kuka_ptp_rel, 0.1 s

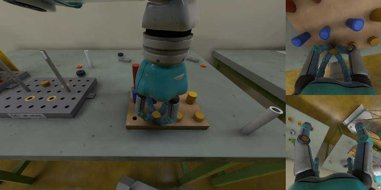R joints 95 104 -57 110 120 -115 -54, 312 -440 1196, 0 -1 -100, 0 100 -1, 126, tips 0 -73 123, 72 0 123, 0 72 123, -72 0 123. L joints 74 27 -78 119 -106 89 63, 294 39 856, 0 -1 -100, 73 -68 0, 17, tips 0 15 122, 15 0 123, 0 -15 123, -16 0 123. Torso joints 430. Base. Camera 157 26 1030, 71 23 -66, 31 -95 0

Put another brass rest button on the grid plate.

R: PTP_REL {A1 0.04, A2 -0.06, A3 0.02, A4 0.02, A5 0.02, A6 -0.03, A7 0.10}
L: PTP_REL {A1 0.86, A2 1.42, A3 1.33, A4 1.38, A5 1.75, A6 0.69, A7 -0.48}
L: GRIP(2.6)
